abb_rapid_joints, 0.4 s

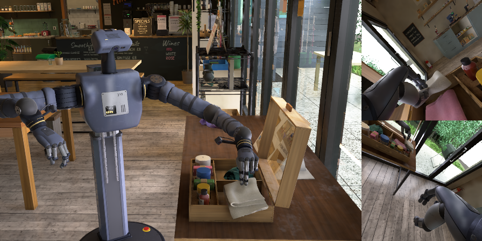R joints 100 82 -90 114 97 -60 -4, 483 -328 225, 1 0 -100, 81 58 1, 38, tips 15 20 124, 23 73 125, 7 74 125, -10 40 66, -22 39 60. L joints 60 42 -55 60 99 -29 -38, 762 285 125, 44 -24 -87, -76 42 -50, 5, tips 17 -32 125, 23 -52 126, 7 -52 125, -10 -43 56, -22 -42 51. Torso joints 684. Base. Camera 1744 -456 743, -86 42 -30, 45 89 -2
T_ROB_R: MoveAbsJ [99.5,81.9,-90.2,113.9,96.9,-60.5,-3.6], vmax, fine, tool0;
T_ROB_R: g_MoveTo 37.8;
T_ROB_R: Set_thumb [15.1,20.4,123.9];
T_ROB_R: Set_index [23.4,73.0,125.0];
T_ROB_R: Set_middle [6.5,73.6,125.2];
T_ROB_R: Set_ring [-9.6,39.9,66.2];
T_ROB_R: Set_little [-21.6,38.6,59.9];
T_ROB_L: MoveAbsJ [60.3,42.1,-55.4,60.5,99.1,-29.0,-38.1], vmax, fine, tool0;
T_ROB_L: g_MoveTo 4.7;
T_ROB_L: Set_thumb [16.6,-32.1,124.7];
T_ROB_L: Set_index [23.5,-51.7,125.6];
T_ROB_L: Set_middle [7.3,-51.9,125.5];
T_ROB_L: Set_ring [-10.2,-43.1,55.9];
T_ROB_L: Set_little [-21.9,-41.5,51.0];
Set_torso [683.7];
Set_base [0.0,0.0,0.0];

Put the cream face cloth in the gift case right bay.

T_ROB_R: g_MoveTo 37.9;
T_ROB_R: Set_thumb [15.0,20.5,123.9];
T_ROB_R: Set_index [23.8,72.7,125.3];
T_ROB_R: Set_middle [6.5,73.5,125.2];
T_ROB_R: Set_ring [-9.7,40.1,65.6];
T_ROB_R: Set_little [-21.5,38.6,59.9];
T_ROB_L: MoveAbsJ [59.3,43.1,-55.2,61.5,99.3,-29.7,-38.3], vmax, fine, tool0;
T_ROB_L: g_MoveTo 0.1;
T_ROB_L: Set_thumb [17.4,-55.5,116.3];
T_ROB_L: Set_index [21.6,-41.7,120.8];
T_ROB_L: Set_middle [5.4,-41.2,119.8];
T_ROB_L: Set_ring [-10.3,-43.4,55.8];
T_ROB_L: Set_little [-21.5,-41.5,51.0];
